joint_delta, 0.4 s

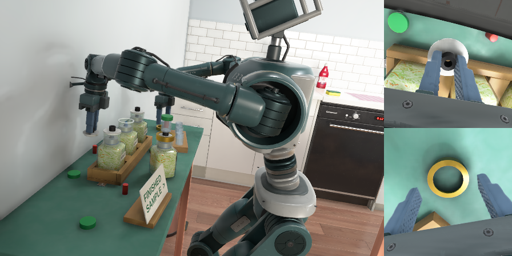R joints 103 77 -116 96 -88 76 -147, 421 -456 49, 0 0 -100, -27 -96 0, 74. L joints 101 5 -106 61 -76 80 -126, 564 6 129, 8 0 -100, -1 -100 0, 18. Torso joints 363. Base. Camera 145 936 485, 9 -95 -31, -98 -13 11

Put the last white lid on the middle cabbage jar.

R500500500500500499500500 L575485535588540545599493 B500500500
